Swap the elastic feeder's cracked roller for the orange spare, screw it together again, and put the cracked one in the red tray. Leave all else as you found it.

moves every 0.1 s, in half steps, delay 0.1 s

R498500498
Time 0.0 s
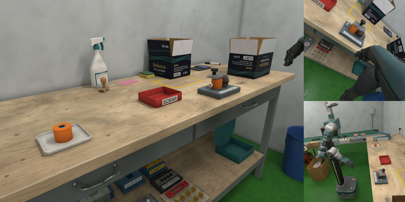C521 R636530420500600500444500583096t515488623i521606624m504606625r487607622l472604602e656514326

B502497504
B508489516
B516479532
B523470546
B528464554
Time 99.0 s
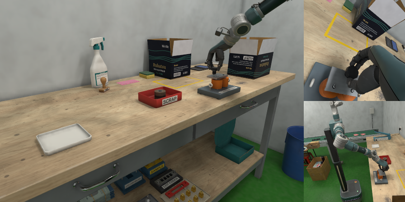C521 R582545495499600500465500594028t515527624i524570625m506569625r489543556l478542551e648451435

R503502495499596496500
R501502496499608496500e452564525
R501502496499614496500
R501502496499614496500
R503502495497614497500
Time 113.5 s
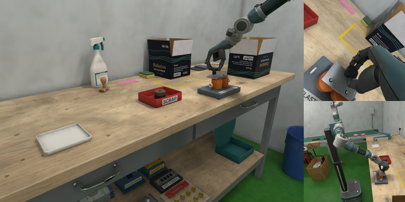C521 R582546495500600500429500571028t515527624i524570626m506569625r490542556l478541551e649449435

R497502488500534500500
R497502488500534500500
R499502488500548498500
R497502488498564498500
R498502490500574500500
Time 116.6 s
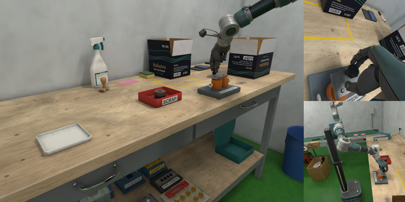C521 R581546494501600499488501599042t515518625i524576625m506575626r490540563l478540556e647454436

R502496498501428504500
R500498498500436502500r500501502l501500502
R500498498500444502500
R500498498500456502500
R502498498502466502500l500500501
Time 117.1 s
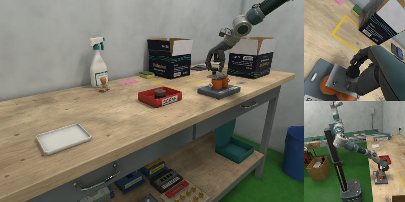C521 R582546494500600499437501577042t515518625i524576625m506575626r490540566l479539559e649449435

R502496498502468502500
R501498496500468500500
R499500496500466500500
R497500495500464500500
R497498495500460500500
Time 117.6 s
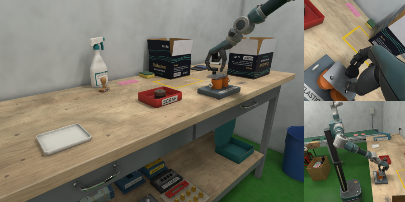C521 R582546495500600500416500555042t515518625i524576625m506575626r490541566l479539559e649450435

R497498495500454500500
R497496495500450502500
R497496495500448502500
R497496497502432502500
R498498498502410502500e454566523
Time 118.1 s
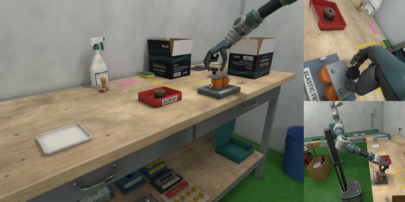C521 R582546494500600500400500509042t515518625i524576625m506575626r490541566l479539559e645457437

R498498498500396500500
R498498498500390500500
R501500496502388500500
R501498496502388500500t500501500m500499500
R501496496502390498500t500507500i500494500m500493500
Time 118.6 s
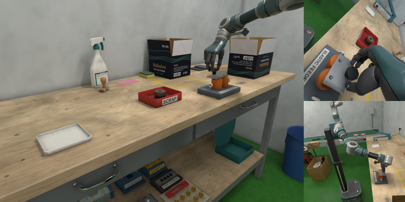C521 R581546495498600501438500422042t515518625i524576625m506575626r490541566l479539559e623474444

R501496496501390496500t500511500i500489500m500489500
R501496496499418496500t500505499i499497500m500497499r500500499
R501496494500460498500t500510497i499498499m500498498r500500497l500500498
R503498493502516498500t500516495i499495498m500496497e502496502
R506500492502570498500m500495498r500500497l501500497
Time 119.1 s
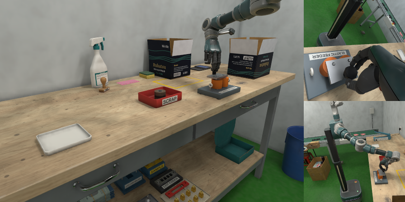C521 R581546495499600500483500401029t515525624i523569625m506568624r490541564l478540558e608475447

R506500492502604498500t501516496i499493498m500494498r500500497
R504500491500614498500i499493499r500500497l501501498
R502498491500616498500t505516497r500500497l500501498e612466469
R502500491500616500500t507516496r500500497l500500498e607442468
R502500491500616500500l500500498
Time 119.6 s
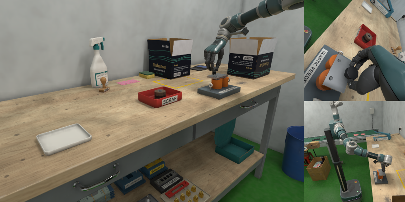C521 R581546495500600501409501459028t512525624i524568625m506568624r490540560l479540554e636467441

R504500491498616500500r500501497l500501498
R502500489498598500500
R502500489500572500500
R502500489500552500500t507515496m500492498r499501499l500501499
R502502489500546498500
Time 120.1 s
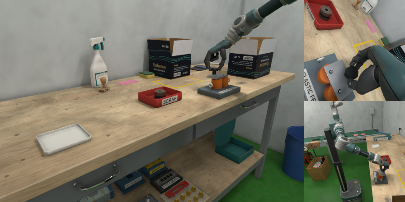C521 R582546495500600500406500535028t513526624i524569625m506569624r490542557l478542552e648452436

R502502489500546498500
R500502490500542500500
R499502488498538500500t506514497i499492498r500501499
R499502488498536500500
R497502488498534498500
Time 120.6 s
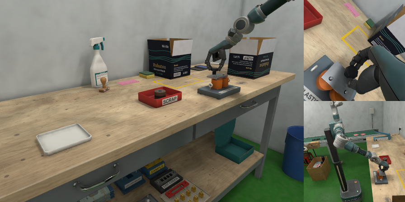C521 R582546495500600500425500566028t515527624i524570625m506568624r490543556l478542551e649449435

R497502486500532498500
R497502486500534500500
R497502486500534500500
R497502488498546500500
R497502488498562500500
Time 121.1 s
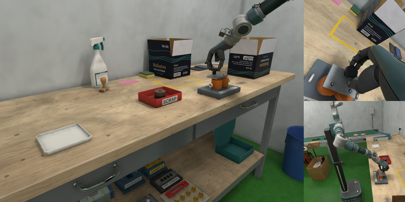C521 R582546495500600500451500587028t516527624i524570625m506568624r490543556l478542551e649449435

R497502488500572500500
R496502491500586500500
R496502493498602500500
R494502493498610498500t502514497i498490498
R495502495500612498500
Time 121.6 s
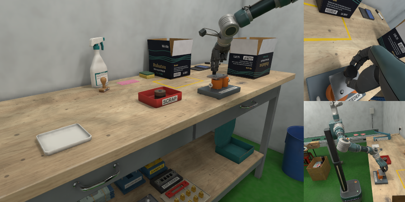C521 R582546495500600500532500595028t517526624i524570625m506567624r490543556l478542551e642463438

R497500495500614498500e429578520
R497500497500614498500
R497500497502614498500t501516496i499492498m499494498
R499500496502612500500
R499500496502582500500
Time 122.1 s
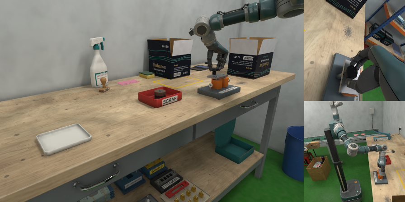C521 R581546494500600500598501522028t516525624i524569625m505567624r490543556l478542551e623481442

R499500496500536498500
R501500496
hold
R502500498502500500500t502514496i499493498m500495498
Rt500506498i500497499m500498499
R502500498500498500500t499500500i500501500m500501500
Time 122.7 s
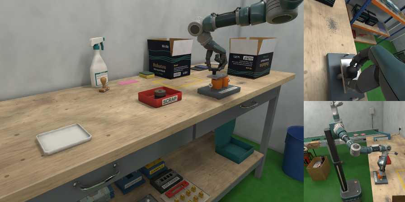C521 R581546494500600500600500506028t516525624i524570625m505567624r490543556l478542551e619483442

R502500498500490500500t500499500m500501500
R502500498500478500500t500499500i500502500m500502500
R501500496500448502500t500498500i500503500m500503500
R501498496500416502500t500497500i500504500m500504500e562456494
R503496495502396502500t500495500i500504500m500505501r500500503l500498503
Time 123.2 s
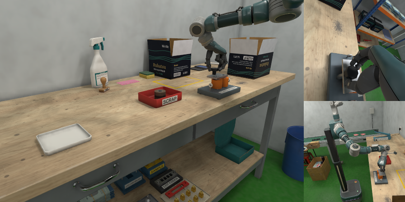C521 R581547495500600500594500533034t516522624i524573625m505570624r490543556l478542551e627478441

R501496496500392502500i500502500m501504501r500499504l500499503
R499498494500392502500r500498507l500499504
R499500496500392502500r500499504
R499498496500390502500m500501500r500501503l501498504
R499498496500390502500r500500502
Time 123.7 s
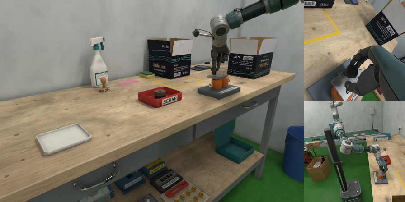C521 R582547494501600500523500597042t516518624i524575625m506575625r490541562l478540556e644459437

R500496498501404504500r500500502l501499503
R502496500501424504500
R502498498500436502500r500499501
R500498498500442502500r500499501
R500498498500454502500
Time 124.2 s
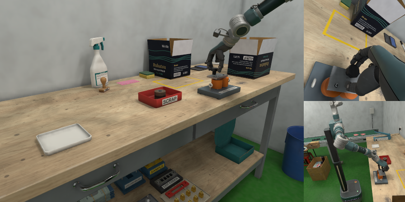C521 R582547494501600500449501586043t516518624i524576625m506576625r490541565l479539559e649449435

R500498498500464502500r500500501
R500498498500466502500
R501498496502466500500
R501498494502468500500
R499498494500468500500
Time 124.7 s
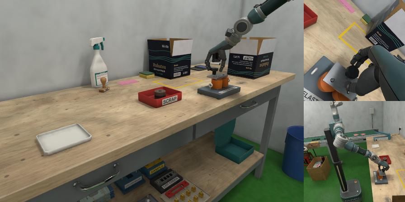C521 R582547495500600500423500564043t516518624i524576625m506576625r490540566l479539559e649449435

R497498495500464500500
R497498495500454500500
R497498497500448502500
R495496497500446502500
R497498497500438502500
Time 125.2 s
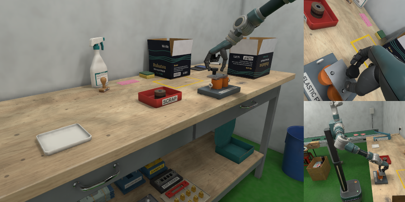C521 R582547494500600500405500530043t516518624i524576625m506576625r490540566l479539559e647454436

R498498498502418502500
R498498498502400502500e440580524
R499498496500390500500
R499498496500388498500
R499498496502390498500
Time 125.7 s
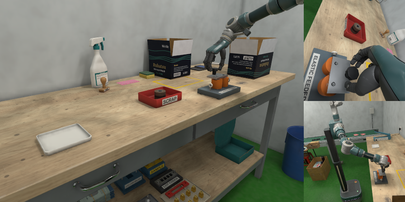C521 R582547495499600500414499449043t516518624i524576625m506576625r490540566l479539559e630472442

R499496496502390498500t499504500i500496500m500496500
R501496496502390498500t499510500i500491500m500490500e377508528
R501496496500406498500t500502500i499500500m500499500
R503494495502446498500t501506499i499499500m500498499r500500499l500500499
R503498493502498498500t501511497i499497499m500498498r500500497l500500497
